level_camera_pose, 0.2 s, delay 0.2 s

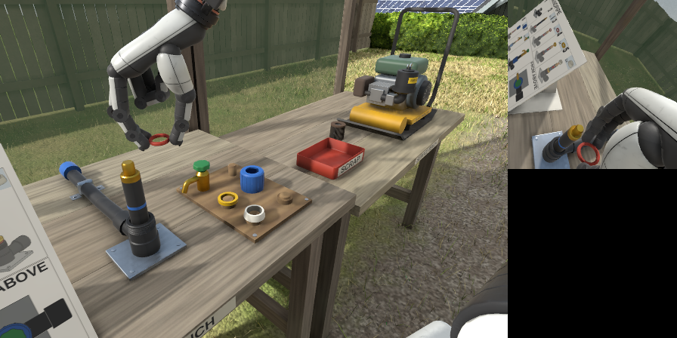R -159 195 478, 1 100 0, -100 1 -4, 31, tips 21 40 176, 33 91 178, 9 93 177, -14 59 86, -31 57 77. Base. Camera 427, 0 48 88, 100 0 0
R460549370501600500400501496031t500500500i500500500m500500500r500500500l500500500 B500500500

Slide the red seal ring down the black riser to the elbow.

R448555363500600501400500497030t500500501i500499500m500499501r500499504l501499503
